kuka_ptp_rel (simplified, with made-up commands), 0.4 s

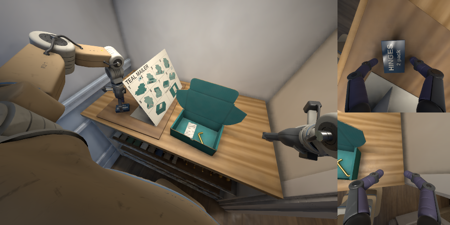R joints 136 7 -118 128 -70 -2 -74, 407 -178 244, 54 -17 -83, 7 -97 25, 47, tips 0 -32 146, 0 31 147. L joints 101 57 -129 69 -70 11 -35, 362 565 46, -10 10 -99, 74 68 -1, 75, tips 0 46 146, 0 -45 147. Torso joints 522. Base. Head 32 49. Camera 86 44 568, 55 34 -76, 52 -85 0

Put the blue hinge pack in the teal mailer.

R: GRIP(47.1)
L: PTP_REL {A1 -2.07, A2 -0.19, A3 0.15, A4 -0.51, A5 1.92, A6 -0.47, A7 0.30}
L: GRIP(74.7)
